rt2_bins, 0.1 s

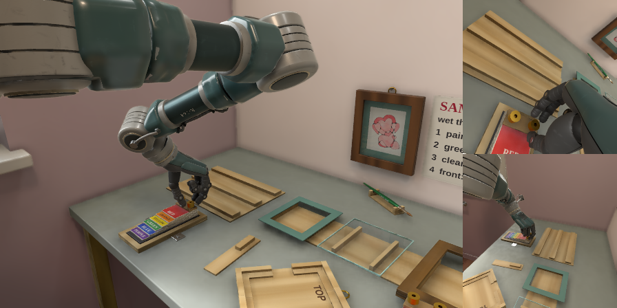R 455 -313 56, 0 1 -100, 40 -92 -1, 20, tips 15 29 124, 24 64 125, 6 65 125, -10 40 66, -22 39 60. Base. Camera -308 -279 449, 92 -17 -35, -19 -98 -4

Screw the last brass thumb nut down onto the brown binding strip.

0 128 128 128 127 127 168 203 128 128 128 128 128 128 128 128 128 128 128 128 128 128 128 128 128 128
